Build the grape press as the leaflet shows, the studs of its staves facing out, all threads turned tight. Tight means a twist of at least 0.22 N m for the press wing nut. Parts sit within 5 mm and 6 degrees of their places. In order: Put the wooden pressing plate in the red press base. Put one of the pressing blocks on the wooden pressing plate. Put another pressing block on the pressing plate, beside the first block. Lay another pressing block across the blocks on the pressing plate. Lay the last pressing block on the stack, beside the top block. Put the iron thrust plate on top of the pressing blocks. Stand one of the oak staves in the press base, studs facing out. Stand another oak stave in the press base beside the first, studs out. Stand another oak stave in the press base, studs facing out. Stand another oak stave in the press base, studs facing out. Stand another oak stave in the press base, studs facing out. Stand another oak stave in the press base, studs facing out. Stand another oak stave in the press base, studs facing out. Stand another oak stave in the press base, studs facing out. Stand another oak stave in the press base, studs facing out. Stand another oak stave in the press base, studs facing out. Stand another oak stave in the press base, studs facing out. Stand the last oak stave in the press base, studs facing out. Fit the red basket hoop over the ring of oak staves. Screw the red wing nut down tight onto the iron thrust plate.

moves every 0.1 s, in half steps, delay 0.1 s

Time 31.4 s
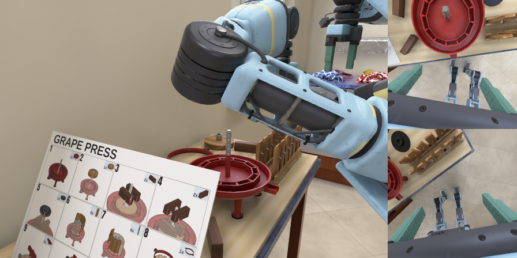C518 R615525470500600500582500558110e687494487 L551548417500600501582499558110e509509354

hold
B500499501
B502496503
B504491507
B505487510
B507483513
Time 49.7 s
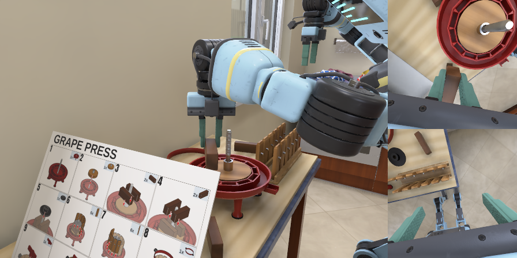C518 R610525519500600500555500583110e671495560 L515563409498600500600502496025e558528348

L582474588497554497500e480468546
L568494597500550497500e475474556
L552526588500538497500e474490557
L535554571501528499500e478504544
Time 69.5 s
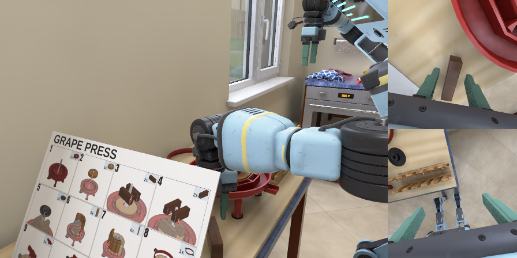C518 R610525519500600500555500583110e671494561 L512603388500600500599500513048e567540335

L503528506
L503532503
L501530501500500500460
L500520500500500500460
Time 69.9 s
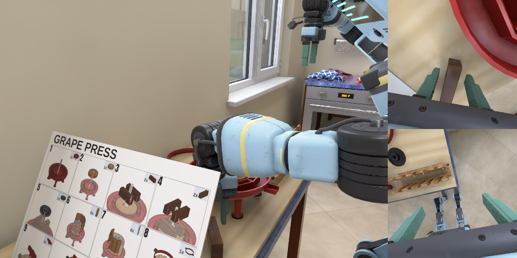C518 R610525519500600500555500583110e671494561 L513608389500600500599500513048e566540336

L500506500500500500460
L500500500501500501471
hold
L500502500500500500500
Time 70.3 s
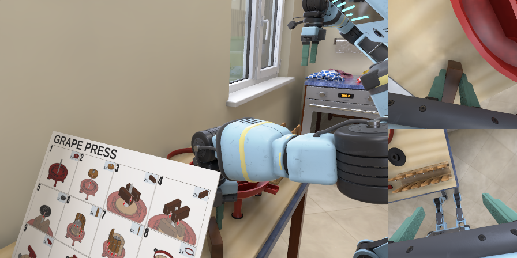C518 R610525519500600500555500583110e671494561 L513611389500600500599500513026e566541336

hold
hold
hold
L500484500
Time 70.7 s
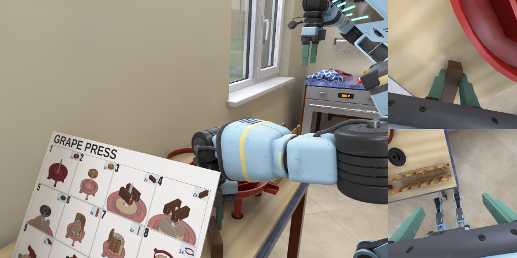C518 R610525519500600500555500583110e671494561 L513611389500600500599500513025e566541336

L499464501
L497436506500498500500
L497412511499494501500
L491396525499486501500
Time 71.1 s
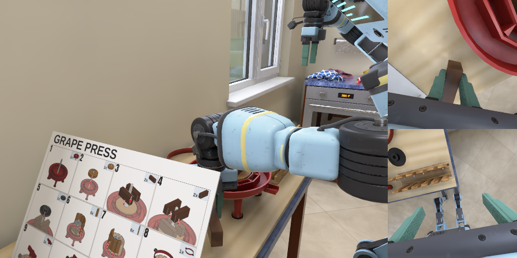C518 R610525519500600500555500583110e671494561 L512600390499600500599501514025e566540335

Re499500499 L484392542500476500500e472466534
L482406569501460499500
L484426591500446500500
L499456610499438499500
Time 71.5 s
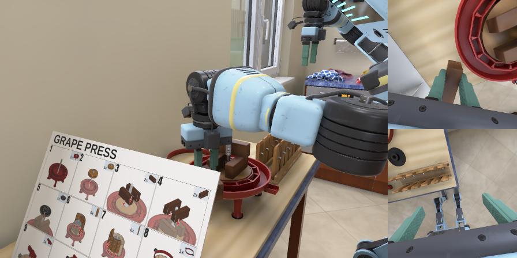C518 R610525519500600500555500583110e671494560 L509579402499600500593500538025e561533342

L514476615500432500500e462470574
L527490600500438500500e474474560
L534492578503450500500
L528496551503466500500
